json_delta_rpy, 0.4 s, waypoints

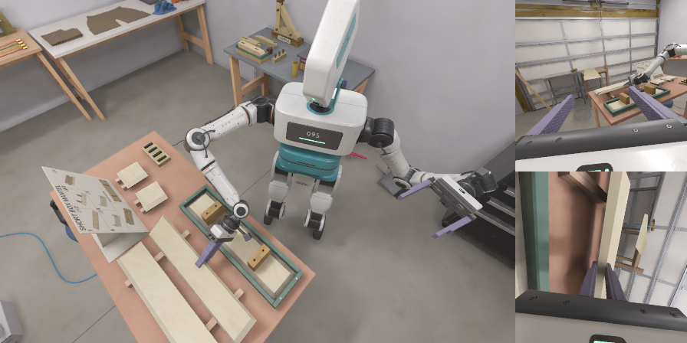R 648 -287 88, 79 -37 -49, 44 -21 87, 18. L 352 373 341, 67 -74 -7, -74 -68 1, 128. Base. Camera 810 16 1015, -56 -20 -81, -32 95 -2

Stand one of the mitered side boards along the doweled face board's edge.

{"right": {"position": {"x": -14.5, "y": 7.3, "z": 33.6}, "rotation": {"roll": 1.4, "pitch": 3.0, "yaw": 0.1}, "grip": 0.00}, "left": {"position": {"x": -0.1, "y": 0.0, "z": 0.0}, "rotation": {"roll": 0.1, "pitch": 0.0, "yaw": 0.1}}}
